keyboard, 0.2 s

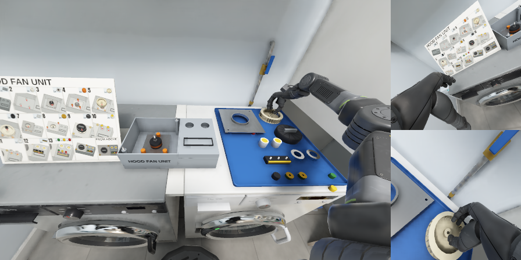R 453 387 619, -1 100 0, -17 0 99, 30, tips 15 24 124, 24 69 126, 6 69 125, -10 40 66, -22 39 59. L -489 240 24, 0 100 0, 25 0 -97, 96, tips 15 12 123, 21 -106 124, 4 -106 125, -13 -107 122, -28 -104 102. Base. Head -20 35. Camera 444, 3 67 74, 100 -5 0

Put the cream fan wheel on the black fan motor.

R> d1 f10 s3
